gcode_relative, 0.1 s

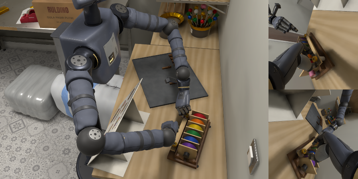R 464 -190 140, 28 23 -93, -39 91 10, 23, tips 15 20 124, 15 73 126, 7 44 74, -10 40 66, -21 39 60. L 501 21 78, 44 -9 -89, 20 98 0, 13, tips 15 -28 124, 15 -66 125, 7 -45 63, -10 -42 56, -22 -41 51. Base. Camera 569 -931 1170, -25 67 -69, 95 31 -4

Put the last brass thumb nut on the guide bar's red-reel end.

T1 G91 G1 X4.4 Y3.5 Z-8.9 A-0.5 B-2.2 C4.4 S23.3
T2 G91 G1 X0.3 Y-0.2 Z-0.3 A0.1 B0.1 C3.1 S18.0
